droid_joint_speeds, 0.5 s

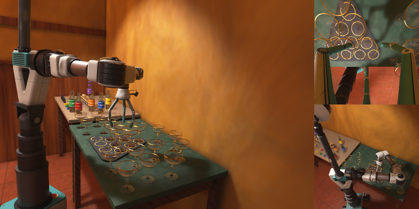R joints 97 100 -97 128 -93 88 -5, 301 -396 174, 0 0 -100, -84 -54 0, 104, tips 0 -58 199, 50 29 200, -50 29 199. Torso joints 321. Base. Camera -574 -1139 534, 84 50 -20, 52 -85 7

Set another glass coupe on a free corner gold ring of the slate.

[0.05, 0.00, -0.03, 0.00, 0.00, 0.02, 0.00, 0.40, 0.000, 0.000, 0.000, 0.000, 0.000, 0.000, 0.000, 0.000, 0.000, 0.002, 0.000, 0.000, 0.000]
